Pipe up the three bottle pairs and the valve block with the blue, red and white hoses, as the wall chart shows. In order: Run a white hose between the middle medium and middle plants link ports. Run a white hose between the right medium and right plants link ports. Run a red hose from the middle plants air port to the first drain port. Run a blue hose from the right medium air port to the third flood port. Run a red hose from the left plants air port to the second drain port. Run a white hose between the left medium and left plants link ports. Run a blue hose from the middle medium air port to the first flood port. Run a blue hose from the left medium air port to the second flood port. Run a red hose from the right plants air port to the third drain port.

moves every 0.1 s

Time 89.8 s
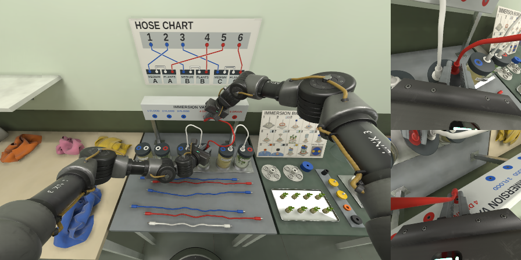C545 R511626400456584531411454501012e577549330 L514653373552538577583498445021e417603314 E500545

hold
hold
L500499499
R500500502501500500500
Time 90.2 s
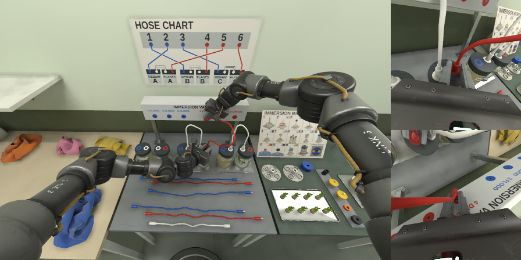C545 R511626400456584531411454501012e577549330 L514653373552538577583498445021e417603314 E500545

R500500510503501500500
R500500516504502500500
R500500518505501500500
R501500519506501500500
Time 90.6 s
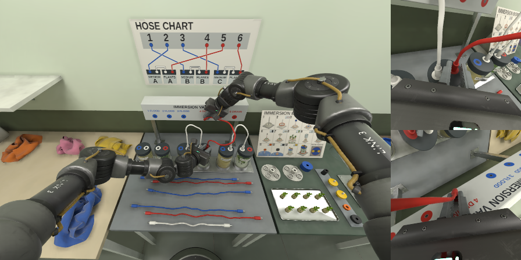C545 R511627404456584534411454500012e575551332 L514653374551538577583499445021e417603315 E500545

R501500520506503501500
R500500519505505501500
R500500519503505500500
R500499519500503500500
